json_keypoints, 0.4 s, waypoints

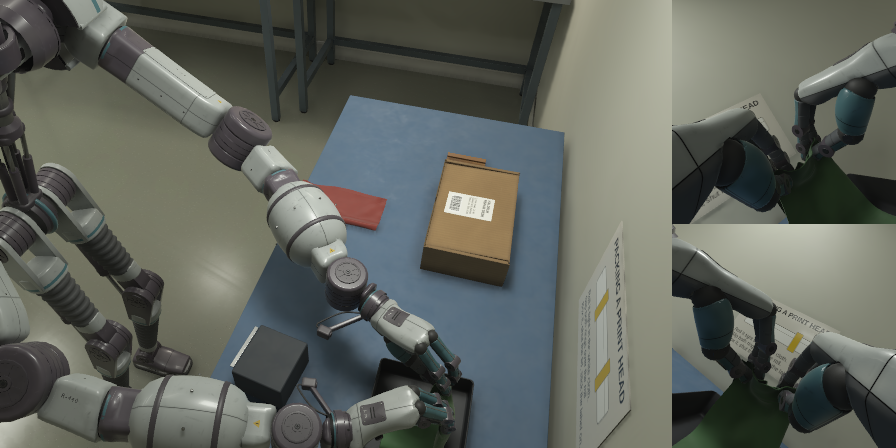R 988 -281 971, 68 29 -68, 62 28 73, 0, tips 25 67 145, 31 82 158, 5 70 156. L 982 -206 976, 67 -29 -68, -63 26 -73, 0, tips 23 -57 149, 31 -74 156, 6 -70 155. Base. Camera 950 -733 1939, -20 65 -74, 96 29 0
{"right": {"points": [906.8, -315.5, 1052.8, 981.6, -283.5, 964.1, 994.0, -277.8, 978.8], "thumb": [24.7, 66.5, 144.8], "index": [30.7, 81.5, 157.9], "middle": [5.4, 70.4, 155.6]}, "left": {"points": [901.6, -170.7, 1057.3, 975.9, -203.2, 968.3, 988.5, -208.5, 983.0], "thumb": [22.8, -57.0, 149.4], "index": [30.5, -74.2, 156.3], "middle": [5.8, -70.1, 155.2]}, "base": [0.0, 0.0, 0.000]}

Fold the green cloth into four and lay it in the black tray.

{"right": {"points": [915.4, -315.6, 1049.0, 987.8, -283.7, 958.3, 1000.4, -277.9, 972.6], "thumb": [27.4, 82.6, 135.0], "index": [30.3, 67.8, 154.5], "middle": [5.6, 68.2, 154.7]}, "left": {"points": [907.4, -173.1, 1053.3, 980.2, -203.9, 962.5, 993.1, -209.2, 976.8], "thumb": [24.9, -66.5, 145.3], "index": [29.4, -67.9, 154.4], "middle": [6.2, -68.0, 154.4]}, "base": [0.1, -0.3, 0.000]}
